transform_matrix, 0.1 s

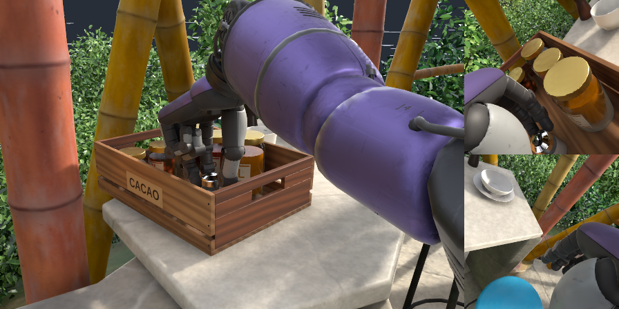R 660 63 236, 0 0 -100, 100 0 0, 168, tips 26 -18 216, 37 182 218, 7 183 219, -22 184 213, -49 181 180. L 703 831 65, 0 0 -100, -94 -34 0, 45, tips 25 -45 217, 42 -116 219, 10 -118 219, -18 -75 98, -39 -74 89. Camera -56 1004 392, 91 -26 -32, -27 -96 1
right matrix: 0.001 1.000 0.000 0.660 1.000 -0.001 0.001 0.063 0.001 0.000 -1.000 0.236; gripper: 0.168; thumb: 0.026 -0.018 0.216; index: 0.037 0.182 0.218; middle: 0.007 0.183 0.219; ring: -0.022 0.184 0.213; little: -0.049 0.181 0.180
left matrix: 0.341 -0.940 0.000 0.703 -0.940 -0.341 0.003 0.831 -0.003 -0.001 -1.000 0.065; gripper: 0.045; thumb: 0.025 -0.045 0.217; index: 0.042 -0.116 0.219; middle: 0.010 -0.118 0.219; ring: -0.018 -0.075 0.098; little: -0.039 -0.074 0.089

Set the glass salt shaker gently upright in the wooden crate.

right matrix: 0.001 1.000 0.001 0.660 1.000 -0.001 0.001 0.063 0.001 0.001 -1.000 0.236
left gripper: 0.048; thumb: 0.026 -0.045 0.217; index: 0.042 -0.119 0.219; middle: 0.010 -0.119 0.219; ring: -0.018 -0.072 0.105; little: -0.038 -0.071 0.095
